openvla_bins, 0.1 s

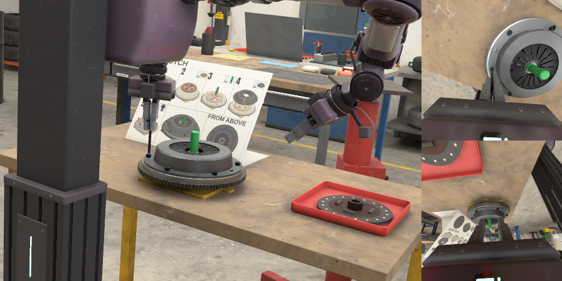R 190 -11 1377, -65 54 54, -54 16 -82, 30. L -155 -39 1551, -8 96 25, 98 13 -17, 5. Base. Camera 1296, 9 -97 -24

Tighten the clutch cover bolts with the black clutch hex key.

128 128 128 128 128 128 69 129 123 133 128 128 128 0 128 128 128
